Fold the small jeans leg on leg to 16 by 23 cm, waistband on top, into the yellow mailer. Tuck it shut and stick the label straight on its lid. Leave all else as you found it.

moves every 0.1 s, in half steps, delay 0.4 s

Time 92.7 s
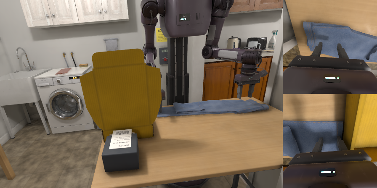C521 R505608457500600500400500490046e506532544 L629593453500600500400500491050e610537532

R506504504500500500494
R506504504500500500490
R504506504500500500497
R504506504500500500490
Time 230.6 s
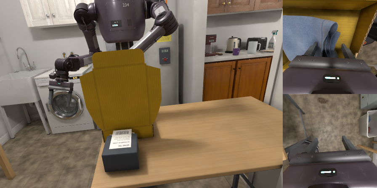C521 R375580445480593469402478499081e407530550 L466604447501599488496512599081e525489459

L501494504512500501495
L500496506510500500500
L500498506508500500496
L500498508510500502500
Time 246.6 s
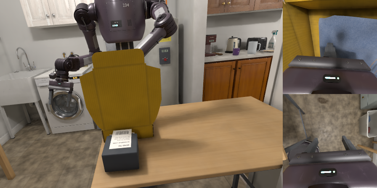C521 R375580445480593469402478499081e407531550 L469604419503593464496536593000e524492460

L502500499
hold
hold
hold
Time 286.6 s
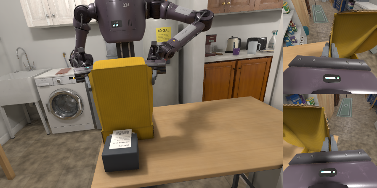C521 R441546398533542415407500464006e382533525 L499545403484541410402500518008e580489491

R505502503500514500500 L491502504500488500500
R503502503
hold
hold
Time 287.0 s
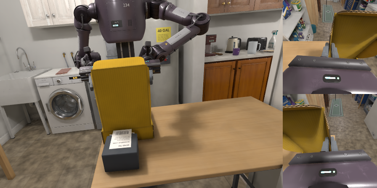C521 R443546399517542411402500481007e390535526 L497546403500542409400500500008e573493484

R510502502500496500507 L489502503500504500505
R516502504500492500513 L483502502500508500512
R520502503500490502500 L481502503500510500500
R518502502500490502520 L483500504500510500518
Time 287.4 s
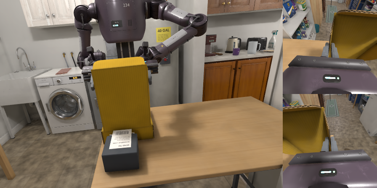C521 R443546399512542410401500487006e393536525 L497546404505542410400500494008e569494481

R516500504500490500500 L483500504500512500500
R511500505500488500515 L484500504500514500512
R509500504500480500500 L488500505500520500500
R507498506500472500504 L488500505500528500503
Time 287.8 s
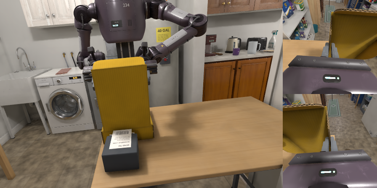C521 R445546399515542411401500483006e393536525 L495546404502542409400500498008e570494482

R508500508500470500500 L487500509500532500500
R508500510500470500504 L489500510500532500504
R508500510500468500500 L489500512500532500500
R507500512500468500503 L491500512500532500504
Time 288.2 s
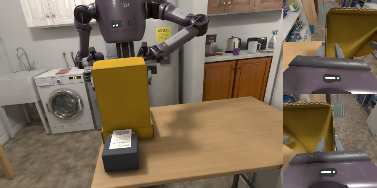C521 R447546400524542412404500474031e389535525 L493546404493542410400500508031e573494485

R505500512500468500500 L491500512502532500500e519472513
R505498512500466498500 L491500512502532500500e518470511
R505498512500466498500 L493500513500534500500
R503500511502466500500 L495500513500534500500
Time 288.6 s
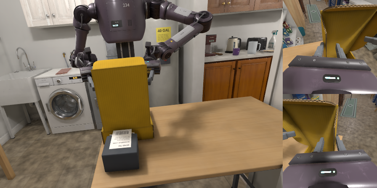C521 R448546401542542420412499453039e381532524 L491546405473542413405501530040e579490491

R501500513501466502500 L497500514502534499500
R499500512501466502500 L497500514502536499500
R497500512501466502500 L499500514502536499500
R497500512502466500500 L500500515502534499500
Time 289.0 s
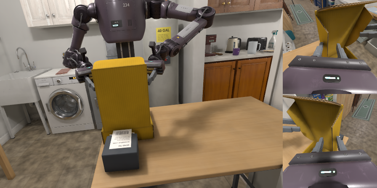C521 R449546403559542432425500434043e373529518 L490546407454543422414501551044e584484494

R497500514502466500500 L500500515502534499500
R496500516501466502500 L500500515502534499500
R496498516500466502500 L502500517500534498500e496484484
R494500515500466502500 L504500517500532498500e494484482
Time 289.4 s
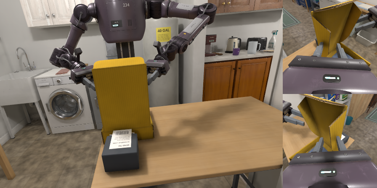C521 R448547406573544448443499418043e367525510 L491546410437544436429501570044e586480497

R496500517500468502500 L501500519500532498500
R495502519501468502500 L501502521500532498500
R495502521501468502500e497470448 L501504523501532496500
R495502521499472504500e492466451 L501504521501530496500
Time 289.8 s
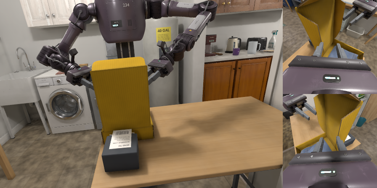C521 R446547408583546468465500407043e363520500 L492547413424546454448500586044e587476496

R497500514500482502500e496476468 L500502515500518498500
hold
L499498504500502500500
hold
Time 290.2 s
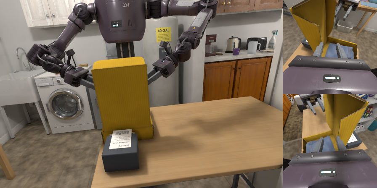C521 R445548412587548489488500401043e362515491 L493548417417548473469501595044e586474493

L498498501500502500500
hold
R504498501498498500496 L498498501500502500495
R504496493498496500500 L500496494500504500500
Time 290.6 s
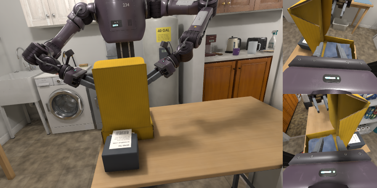C521 R444548414587549496495500400043e360512487 L493548418415549479477500597044e585473492

R504494484498492500492e509486463 L501496486500508500491
R503492478498490500500e511478455 L501494480500510500500
R501494480500490500491e513478456 L501494480500510500496
R502494482500492498500e515480458 L503496480500510500500
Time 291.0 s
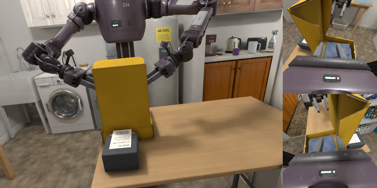C521 R444548414587549496496500400043e360511487 L493548418415549480477500597044e585473491

R504496484498492500496e516480459 L502496482498510501495
R504496483498492500500e518480461 L502498482
R505498481500496500495e517480463 L501498480500504500495
R503498480500498500500e517480465 L501498480500504498500
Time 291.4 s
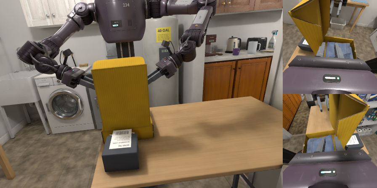C521 R444547409587549502502500400029e362508479 L494547414414549486484500599030e582472487

R503500480500496500495e523482467 L501498480500504500496
R504500484e518482467 L502500482500504500500
R503500488498498501503e513484474 L501500486500502500503
R500500492e509486482 L502500492
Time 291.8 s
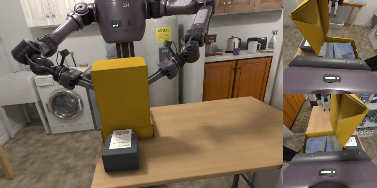C521 R444547405587548506507500400020e364503473 L494547410413548490489500599020e579472483

R500500498500498500506e508488485 L503500497498500500505
R498500500e505488487 L505500497
R496500499e505488489 L507500498500500500505
R496500499e504488491
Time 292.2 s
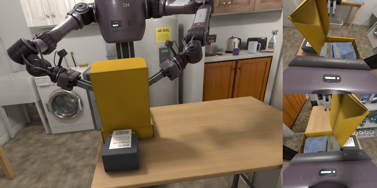C521 R444547401587548507509499400015e366500468 L495547406413548492491500600016e576472479

R498500500500500500509e504490491 L502498499500500500506
R500500498e507490489 L500498498
R503498497500500500506e510488486 L501498496500502500506
R503498497e510488486 L499498496
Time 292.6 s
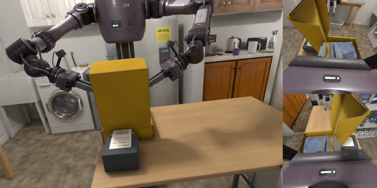C521 R443547400587548508510499400021e366497466 L496547405413548492491500600024e576473479

R503498497500498500506e512488484 L499498496500502500507
R502498499 L499498496
R503498497500498502506 L499498496500502500506
R503498497 L500498494
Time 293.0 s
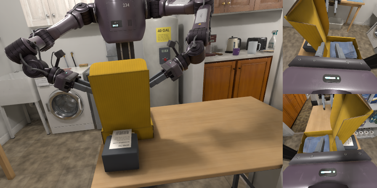C521 R443547399587548508509500400036e366495465 L497547404413548493492500600036e575473479

R503498497 L498498493
R502498499
hold
L499498504
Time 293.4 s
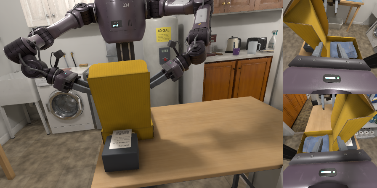C521 R443547397587549509511500401048e367493463 L497547402413548494493500600048e574473477

hold
hold
R500498510 L500498510
R496498517 L502498517
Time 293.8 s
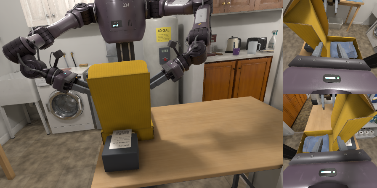C521 R443547396587549509511500401048e368493462 L497547401413548494493500600048e573473476

R493498521 L505498520
R491498520 L507498520
R487498517 L512498519
R484500515 L514498518
R482498514 L517498515
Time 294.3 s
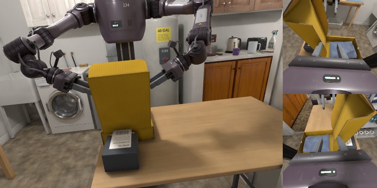C521 R443547397587549509511500401048e367493463 L497547403413548494493500600048e574473478

R479496511 L519496513
R478496505 L522496510
R479496501e502486490 L521498505
R480496497e501480488 L522498501
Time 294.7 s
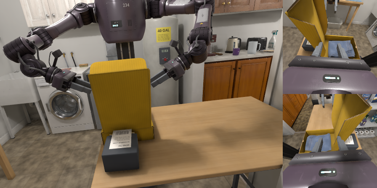C521 R440547400587549509511500401048e363494466 L500547406413548494493500600048e577472480

R478496497e503482486 L523496498
R479496495e508484484 L526496496
R479498493e511484480 L524496496
R489496495e510488484
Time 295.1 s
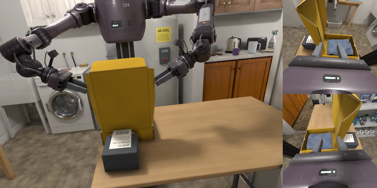C521 R435546401587549509511500401048e361492467 L504546408413548494493500600048e579471482

L504498501
R499498504
hold
L499498504
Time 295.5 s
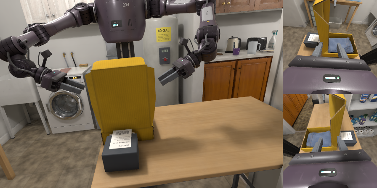C521 R430546399587549509511500401048e361488465 L509546407413548494493500600048e579470483

hold
R503498505
hold
hold
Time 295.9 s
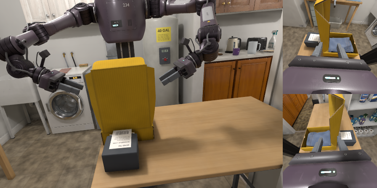C521 R429546399587549509511500401048e361488465 L510546406413548494493500600048e579470483

hold
R505492489500498498496 L500492485500502500496
R509488473502496499492e545470453 L498486468500502498492
R512486468e546464450 L497486464502502499500
R511488474504498501489e546468458 L495490472504502501489
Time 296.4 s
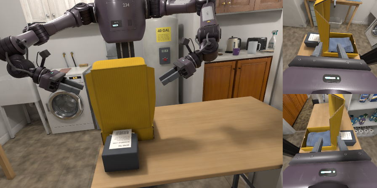C521 R430546399587549509511500401048e361488465 L510546406413548494493500600048e579470483

R512490484504498501500e542476465 L492492482502502500500
R514490493502496500500e538480472 L490492491502502500500
R516494502e530490479 L486492497500504500500
R517496504500496500500 L482498500500504500500
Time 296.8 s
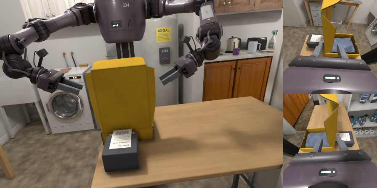C521 R431544394587548511513501401048e367483459 L510544401413549496494499600047e575470478

R519500507500496500500 L480500499500504500500
R523498508500496500503 L477500501500504500503
R522498510500494500500 L479498503500506500500
R522498512500494500505 L478498505500506500505
